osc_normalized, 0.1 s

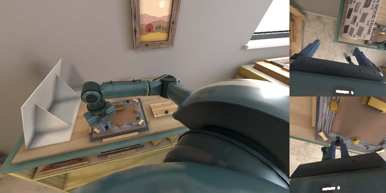R 419 -134 72, 0 0 -100, -4 -100 0, 16. L 596 253 413, 29 -19 -94, -56 -83 -1, 110. Base. Head -45 42. Camera 88 -59 522, 52 -53 -67, -71 -71 0

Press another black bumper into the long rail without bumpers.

[0.005, 0.004, -0.025, 0.000, 0.000, 0.000, 1.00, 0.000, 0.000, 0.000, 0.000, 0.000, 0.000, -1.00, 0.000, 0.000, 0.000, 0.000, 0.000]
